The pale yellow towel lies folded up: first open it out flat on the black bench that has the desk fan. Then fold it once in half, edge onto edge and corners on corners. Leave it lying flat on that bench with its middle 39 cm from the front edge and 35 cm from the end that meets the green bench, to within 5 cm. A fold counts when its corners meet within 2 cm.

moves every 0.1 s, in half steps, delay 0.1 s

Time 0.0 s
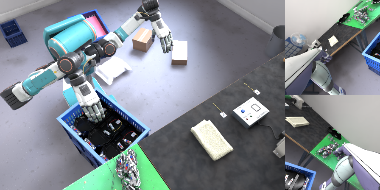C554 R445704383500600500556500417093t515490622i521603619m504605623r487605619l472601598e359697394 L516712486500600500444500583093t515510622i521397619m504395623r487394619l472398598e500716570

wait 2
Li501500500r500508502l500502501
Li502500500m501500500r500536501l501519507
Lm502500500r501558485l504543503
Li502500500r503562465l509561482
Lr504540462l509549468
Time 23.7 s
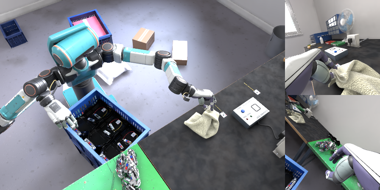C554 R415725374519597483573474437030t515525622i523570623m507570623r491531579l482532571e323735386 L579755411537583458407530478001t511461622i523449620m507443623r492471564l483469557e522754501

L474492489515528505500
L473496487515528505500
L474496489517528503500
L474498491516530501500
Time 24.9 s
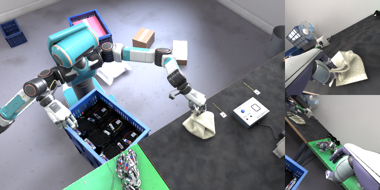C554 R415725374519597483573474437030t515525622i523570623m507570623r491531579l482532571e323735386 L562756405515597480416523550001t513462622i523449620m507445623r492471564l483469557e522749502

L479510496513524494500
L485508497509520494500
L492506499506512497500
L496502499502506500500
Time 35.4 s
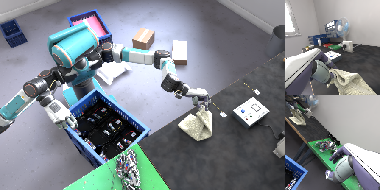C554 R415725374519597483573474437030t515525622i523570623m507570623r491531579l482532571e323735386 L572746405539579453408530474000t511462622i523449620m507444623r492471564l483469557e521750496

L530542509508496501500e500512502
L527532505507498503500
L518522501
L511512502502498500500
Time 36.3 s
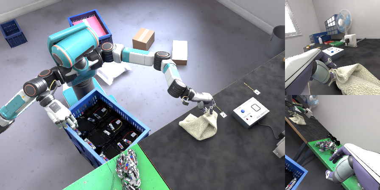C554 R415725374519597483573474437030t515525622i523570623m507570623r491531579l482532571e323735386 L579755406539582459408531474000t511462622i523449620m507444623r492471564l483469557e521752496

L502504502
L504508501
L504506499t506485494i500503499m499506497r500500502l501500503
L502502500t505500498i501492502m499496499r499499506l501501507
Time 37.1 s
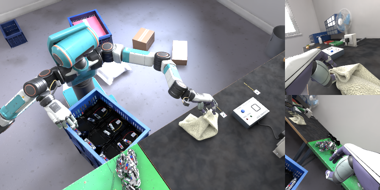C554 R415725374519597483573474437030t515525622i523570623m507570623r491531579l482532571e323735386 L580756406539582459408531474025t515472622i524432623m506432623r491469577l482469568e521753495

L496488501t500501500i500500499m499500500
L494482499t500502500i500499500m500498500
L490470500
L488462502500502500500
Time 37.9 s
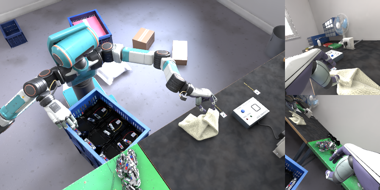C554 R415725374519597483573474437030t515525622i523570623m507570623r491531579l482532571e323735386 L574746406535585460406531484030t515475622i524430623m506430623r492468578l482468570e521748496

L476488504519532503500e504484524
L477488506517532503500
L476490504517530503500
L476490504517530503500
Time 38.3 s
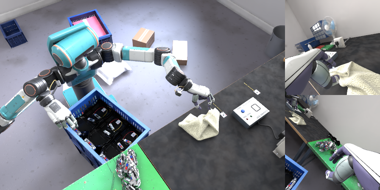C554 R415725374519597483573474437030t515525622i523570623m507570623r491531579l482532571e323735386 L569744407524591465405529511030t515475622i524430623m506430623r492468578l482468570e522746500

L476488502517532503500
L476490504517532503500
L476496502516532499500
L476502500516532497500
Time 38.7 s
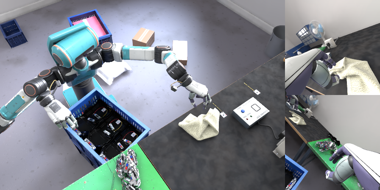C554 R415725374519597483573474437030t515525622i523570623m507570623r491531579l482532571e323735386 L563742408515595472411525538030t515475622i524430623m506430623r492468578l482468570e522744502

L476506500515532495500
L476508500515532493500
L478508500515532493500
L477508498513530494500e501496508
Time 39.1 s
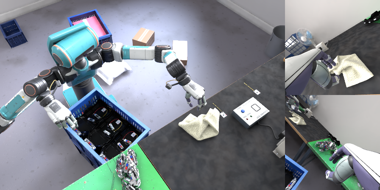C554 R415725374519597483573474437030t515525622i523570623m507570623r491531579l482532571e323735386 L558744408514597481425523562030t515475622i524430623m506430623r492468578l482468570e522745504

L482506499511524496500
L486504501508518497500
L492502501504510499500
hold
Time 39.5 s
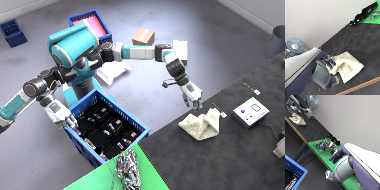C554 R415725374519597483573474437030t515525622i523570623m507570623r491531579l482532571e323735386 L555746408514598485435521573030t515475622i524430623m506430623r492468578l482468570e523744505

L500498500500500500500
hold
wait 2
L501524492507498507500
L501550482515496514500
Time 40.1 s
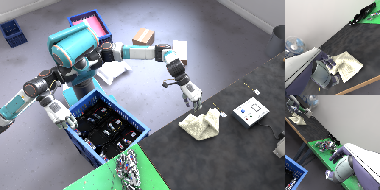C554 R415725374519597483573474437030t515525622i523570623m507570623r491531579l482532571e323735386 L555748408512598487434518573030t515475622i524430623m506430623r492468578l482468570e522745503

L500564476517496517500
L500562480515496516500
L500546488510496508500
L499528496
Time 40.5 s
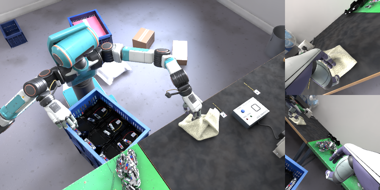C554 R415725374519597483573474437030t515525622i523570623m507570623r491531579l482532571e323735386 L555761403502600498431503572030t515475622i524430623m506430623r492468578l482468570e521747496

L500514502
L500510502t500498500i500502500m500501500
L500510500t500497500i500503500
L502510498t501491498i500506499m500504499r500501497l501500499
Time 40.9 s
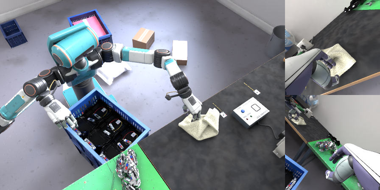C554 R415725374519597483573474437030t515525622i523570623m507570623r491531579l482532571e323735386 L555762403502600497430503572028t515474622i524431623m506431623r492468578l482468570e521748496

L504508497t500498500i500504500m500502500r499500500l500500501
L504508497t500497501i500505500m500504501
L504508497t499498501i500505500m500503501r500500501
L504508497i500505499m500504500
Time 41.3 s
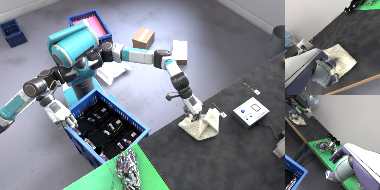C554 R415725374519597483573474437030t515525622i523570623m507570623r491531579l482532571e323735386 L555762403502600497431504572019t515469622i524436623m506435623r491468578l481468570e521748495

L504508497i500502500m500503500
L504508497t501492497i499505499m500504499r500501498l501500499
L504508497t502484494i499508498m500507497r500501496l502501497
L504508497t502480491i499511497m499509496l502501496
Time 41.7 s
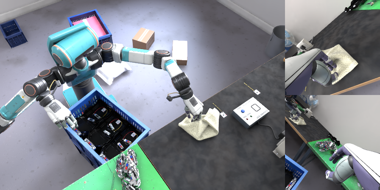C554 R415725374519597483573474437030t515525622i523570623m507570623r491531579l482532571e323735386 L556762402502600497431503572006t516461620i523440622m506440622r491469577l482468569e521748494

L504508497t501486494r500501496l502501496
L502506498i499507498r500501496l502500496
L502506498t501495498r500501496l501501496
Lt499511506i500495501m501495504r500499504l499498506
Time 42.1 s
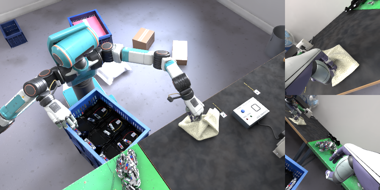C554 R415725374519597483573474437030t515525622i523570623m507570623r491531579l482532571e323735386 L557762401502600498430503572000t516452616i523445621m505446619r492470573l484470564e520748493

Lt499507506i501498501m501497504
Lm501498503
L500500500500500500500t500498501i501497501m500502501l500499502
Lt500495500i501499500m500503501
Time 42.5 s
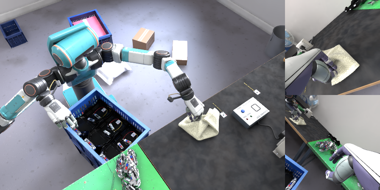C554 R415725374519597483573474437030t515525622i523570623m507570623r491531579l482532571e323735386 L557762401502600498430503572000t515459622i523445621m506445622r492469578l482468570e520747493

Lt500495500i500502500m500504501
Lt500496500i500503499m500504500
Lt500495500i500502500m500506500
Li500503499
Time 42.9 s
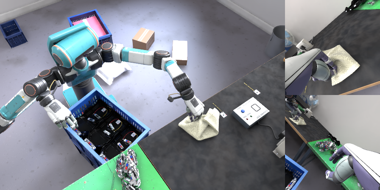C554 R415725374519597483573474437030t515525622i523570623m507570623r491531579l482532571e323735386 L557762401502600498430503572000t515456623i524446621m506448624r492469578l482468570e520747493

L498500500500500498500
L498496500495500497500i500504499
L498490500490500492500
L500482500487502486500
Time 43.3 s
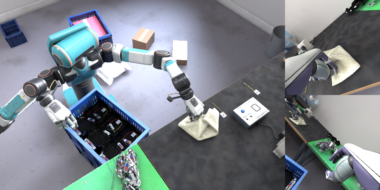C554 R415725374519597483573474437030t515525622i523570623m507570623r491531579l482532571e323735386 L557761401506600494431508571000t515457624i524448620m507449625r492469578l482468570e521748495

L498478500485502486500t500491496m499506497
L500482502488500490500t501483492i498505498m499510495r500501497l501500498
L500488500493500493500t502476488i497509497m498514493r500501496l501501496
Lt502475487i497510496m498514492r500501496l502501496
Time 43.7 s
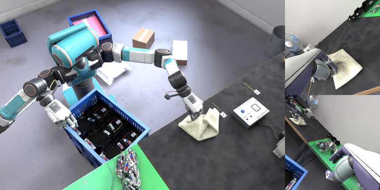C554 R415725374519597483573474437030t515525622i523570623m507570623r491531579l482532571e323735386 L557757400514598486432520571000t516455623i524448620m507450624r492469577l482468568e522749499

Lr500501496l502501496
Lr500501496l501501496
Lt499502499i499499500m500498499r500501496
Lr500500498l500499501
Lr500499502l499499504
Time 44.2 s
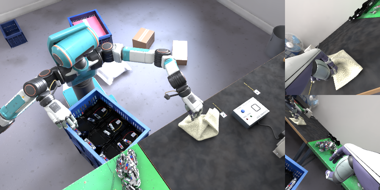C554 R415725374519597483573474437030t515525622i523570623m507570623r491531579l482532571e323735386 L557757400514598485432520571000t516456623i524448620m507449624r492471572l483470563e522749499

Lt501488494i499506498m499506496r500500498l500499501
L498498502t501488495i499505498m499505497l501500498
L499498504t500497497i500498500m500498499r500500498l501500500
L498498509500502500500t499511500i500489502m500487501r499499503l500500502
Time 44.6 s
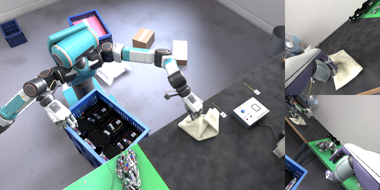C554 R415725374519597483573474437030t515525622i523570623m507570623r491531579l482532571e323735386 L557757400514598485432520571000t516456622i524448620m506449622r492470571l483469563e522749499

L496500511502504502500t500519501i501484503m500482501r499498505l499499505
L494498511502504502500t499517501i500486502r499499503
L494498513502504502500r500499503l500499504
L496498513503504504500
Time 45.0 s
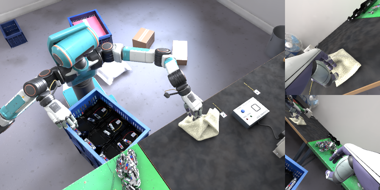C554 R415725374519597483573474437030t515525622i523570623m507570623r491531579l482532571e323735386 L556757403513598486434519573024t515472622i524432623m506432623r491469576l482468567e522750502

L496498513503504504500
L496498513502504502500l500500502
L496498513502504502500
L494498511502504502500
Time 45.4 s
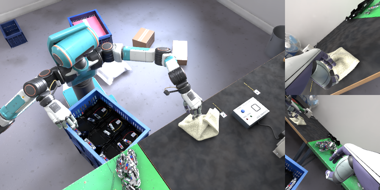C554 R415725374519597483573474437030t515525622i523570623m507570623r491531579l482532571e323735386 L556757406511599488436516575028t515474622i524431623m506431623r491468578l482468570e523750504

L496498511502504502500
L498498509
hold
hold
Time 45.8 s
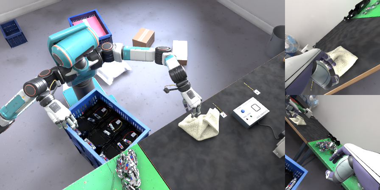C554 R415725374519597483573474437030t515525622i523570623m507570623r491531579l482532571e323735386 L555757407509599489437514577028t515474622i524431623m506431623r491468578l482468570e523750505

L500510490505506503500
L501522482507512507500
L501526486505510505500
L501520494
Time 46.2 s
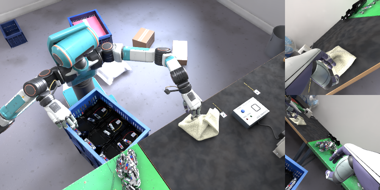C554 R415725374519597483573474437030t515525622i523570623m507570623r491531579l482532571e323735386 L555761405506600492441510580028t515474622i524431623m506431623r491468578l482468570e522750502

L500512500
L500506500t500499500m500502499
Li500498500
L502504498t501491498i499502500m500505499r500501498l501500499
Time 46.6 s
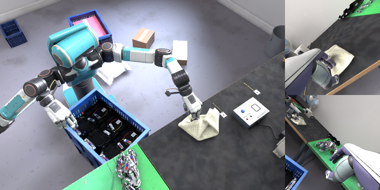C554 R415725374519597483573474437030t515525622i523570623m507570623r491531579l482532571e323735386 L555763405505600492442510581027t515473622i524431623m506432623r491468578l482468570e522751502

Lt502484495i499506499m500508498r500501496l501500497
L502502498t502480493i499509498m499510497l502501496
L502502498i499508498m499508497r500501496l502501496
L502500498i500506499m500505498r500501496l502500496
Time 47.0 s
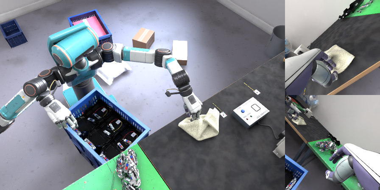C554 R415725374519597483573474437030t515525622i523570623m507570623r491531579l482532571e323735386 L555763404505600492442510581002t517457617i523438621m506441620r492469575l483469567e522751501

L502500498t500496499m500503499r500501496l501501496
L502500498i500503500m500503500r500501496l501501496
L502500498t500496499i500503499m500504499r500501496l501501496
L502498498t501495499i499504500m500505499r500501496
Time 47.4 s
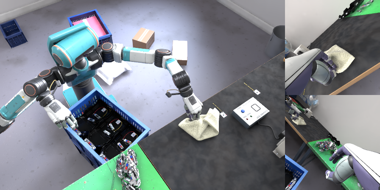C554 R415725374519597483573474437030t515525622i523570623m507570623r491531579l482532571e323735386 L556763403505600492442510581000t517454616i523442621m506444620r492470571l484470562e522751500

L502500498t501494498r500501496
L502500498t501493498i499504500m500505499r500501496l500499499
L502500498t501492497i500505498m500506498r500500496l500499499
L502500498t501491497i500506498m500507498r500500496l500499499
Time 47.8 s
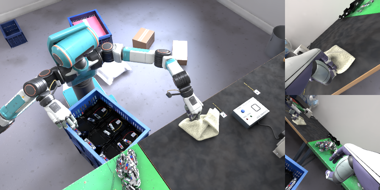C554 R415725374519597483573474437030t515525622i523570623m507570623r491531579l482532571e323735386 L556763403505600492442510581000t517454617i522444622m506445620r492472567l484470558e522751500

L502502498t501490496l500499499
Lm499507497r500500497
hold
hold
hold
